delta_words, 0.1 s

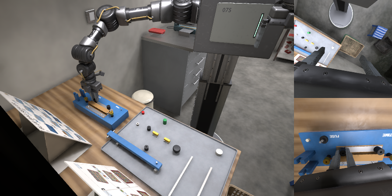R -323 629 766, 0 100 0, 91 0 -42, 18. L 457 249 586, 0 100 0, 96 0 -30, 110. Camera 714, -2 64 77, 100 2 0

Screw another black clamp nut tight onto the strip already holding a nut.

R up 1 open 11 L right 0
